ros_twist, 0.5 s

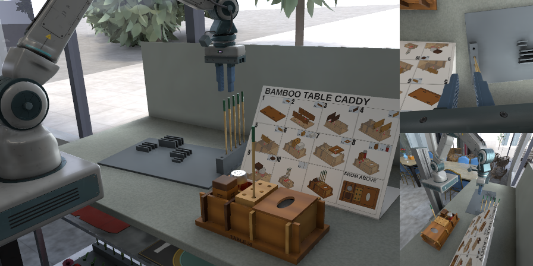R 601 -169 1085, -1 1 -100, -13 99 1, 22. Base. Camera -325 -913 1345, 69 65 -32, 66 -75 -7

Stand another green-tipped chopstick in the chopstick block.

twist: {linear: {x: 0.049, y: 0.052, z: -0.039}, angular: {x: 0.00, y: -0.01, z: 0.02}}
gripper: {position: 0.022}
cmd_vel: {linear: {x: 0.000, y: 0.000}, angular: {z: 0.000}}
